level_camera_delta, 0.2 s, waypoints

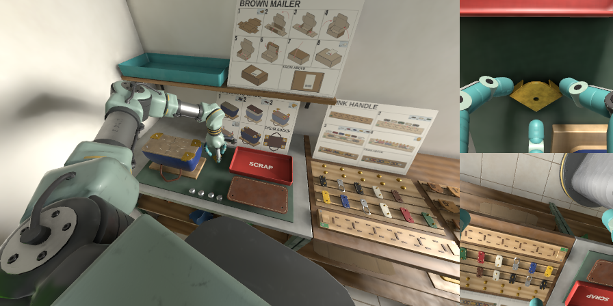R 454 293 7, 0 100 0, -86 0 50, 142, tips 0 -82 147, 71 41 147, -71 41 147. L -68 577 534, 0 100 0, 26 0 -97, 56, tips 0 36 146, 31 -18 147, -31 -18 146. Base. Camera 1410, 0 72 69, 100 0 0

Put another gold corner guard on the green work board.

R500500500500500500500 L500444500500496500506t500504500i503498500m497499500 B500500500
